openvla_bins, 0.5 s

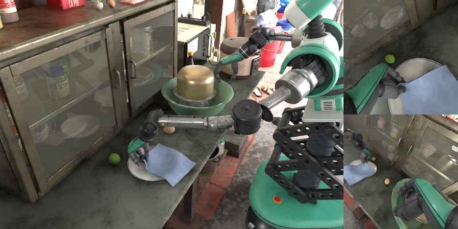R 241 -154 1294, -12 92 38, -97 -19 15, 34, tips 15 22 124, 21 72 125, 4 72 125, -13 72 122, -27 74 109. L -114 184 1177, 24 84 49, 92 -4 -38, 0, tips 15 -39 125, 23 -54 126, 3 -48 125, -12 -47 122, -27 -49 109. Camera 841, 0 -84 -54

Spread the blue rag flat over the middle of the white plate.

133 118 131 131 130 128 92 128 128 128 128 128 128 128 128 128 128 128 128 128 128 128 102 130 126 123 117 129 0 128 128 128 128 128 128 128 128 128 128 128 128 128 128 128
